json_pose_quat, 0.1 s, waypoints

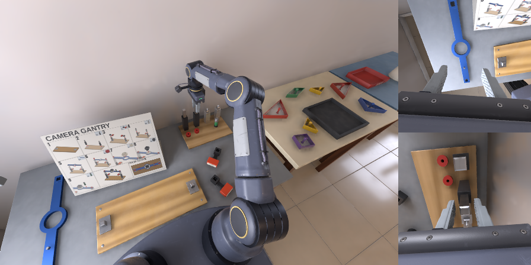R 648 -282 156, 0 0 -100, 100 1 0, 34. L 439 441 322, 0 0 -100, -27 -96 0, 62. Base. Camera 43 -30 760, 57 -25 -78, -41 -91 0
{"right": {"position": [0.648, -0.282, 0.156], "rotation": [0.001, 0.705, 0.709, 0.001], "gripper": 0.034}, "left": {"position": [0.439, 0.441, 0.322], "rotation": [0.000, -0.991, 0.137, 0.001], "gripper": 0.062}, "base": [0.000, 0.000, 0.000]}

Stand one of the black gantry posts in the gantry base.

{"right": {"position": [0.648, -0.282, 0.134]}, "left": {"position": [0.440, 0.441, 0.321], "rotation": [-0.003, -0.991, 0.137, -0.002]}, "base": [0.001, 0.000, 0.000]}
